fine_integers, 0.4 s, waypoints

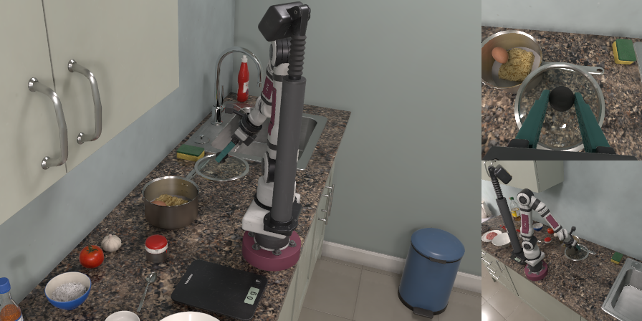R 233 -206 174, 58 -3 -82, -4 -100 1, 40. Camera -249 1157 949, 26 -84 -48, -95 -32 4
23258,-20626,17377,29758,-502,9470,4004

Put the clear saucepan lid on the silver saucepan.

32485,-9772,18094,30349,2934,9892,3032
